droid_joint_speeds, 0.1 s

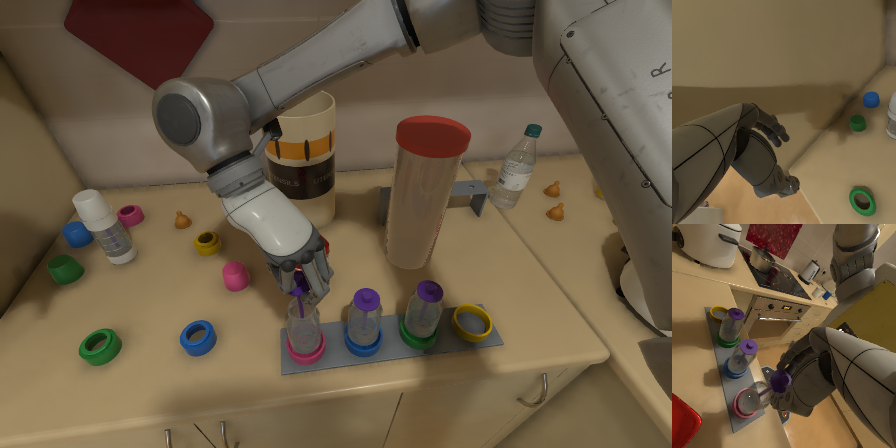R joints 117 27 -108 93 -39 93 29, 420 4 191, 0 -1 -100, -77 -64 0, 35, tips 14 25 134, 26 75 135, 7 77 135, -11 46 62. L joints 135 97 -119 124 -96 104 -65, 432 425 282, 0 0 -100, -26 -97 0, 56, tips 13 -15 134, 25 -86 136, 7 -87 135, -11 -44 71. Torso joints 740. Base. Head -8 42. Camera 139 -9 545, 73 -10 -67, -14 -99 0

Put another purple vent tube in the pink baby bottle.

[-0.12, -0.08, -0.05, 0.00, -0.10, -0.13, 0.02, 0.80, 0.000, 0.000, 0.000, 0.000, 0.000, 0.000, 0.000, 0.000, 0.000, 0.000, 0.000, 0.000, 0.00, 0.00, 0.00, 0.00, 0.00, 0.00, 0.00, 0.46, 0.000, 0.000, 0.000, 0.000, 0.000, 0.000, 0.000, 0.000, 0.000, 0.000, 0.000, 0.000, 0.000, 0.000, 0.000, 0.00, 0.00, 0.00]
